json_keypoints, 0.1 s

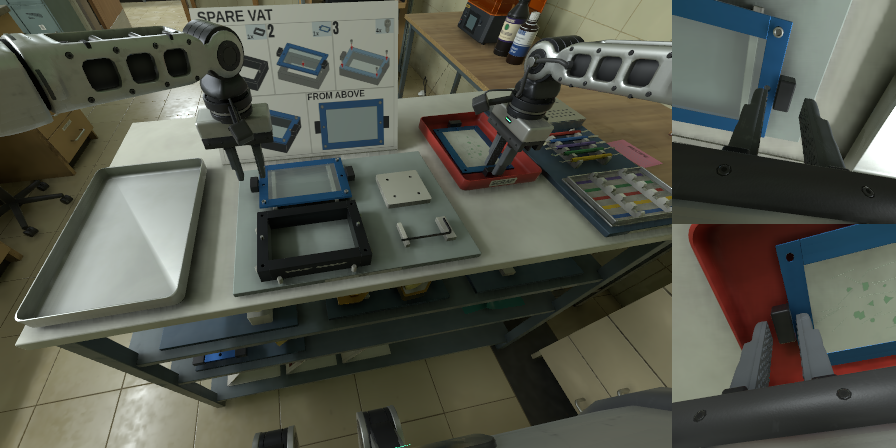R 534 -435 31, 0 0 -100, 100 -2 0, 23. L 554 78 67, 0 0 -100, -2 100 0, 30. Base. Head -10 50. Camera 116 -13 412, 63 -11 -77, -17 -99 0
{"right": {"points": [534.3, -435.0, 151.4, 512.8, -434.2, 31.4, 555.8, -435.1, 31.4]}, "left": {"points": [553.5, 78.8, 186.8, 553.5, 103.3, 66.7, 554.7, 53.6, 66.9]}, "base": [0.0, 0.0, 0.000], "head": [-0.168, 0.879]}

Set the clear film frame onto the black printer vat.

{"right": {"points": [534.4, -431.1, 176.2, 513.0, -430.8, 56.2, 556.0, -430.7, 56.2]}, "left": {"points": [553.4, 78.8, 186.3, 553.4, 103.3, 66.2, 554.5, 53.7, 66.4]}, "base": [0.0, 0.1, 0.000]}
